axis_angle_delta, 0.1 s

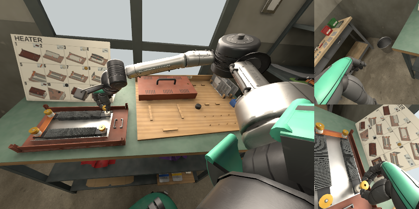R 528 -87 79, 0 0 -100, 95 30 0, 16, tips 15 32 124, 24 64 125, 6 62 125, -10 43 56, -22 42 51. L 377 424 166, -1 0 -100, -85 -52 1, 96, tips 15 12 123, 21 -106 124, 4 -106 125, -13 -107 122, -28 -104 102. Base. Head -35 37. Camera 140 -50 446, 55 -46 -70, -57 -82 9

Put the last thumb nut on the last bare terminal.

right position: 0.0 0.0 -0.6; gripper: 0.2; thumb: 0.1 1.2 -0.3; index: -0.1 -0.7 -0.2; middle: 0.0 -0.6 -0.2; ring: 0.0 0.0 0.0; little: 0.1 -0.1 0.1
left position: 0.0 0.0 0.0
base: 0.0 0.0 0.0
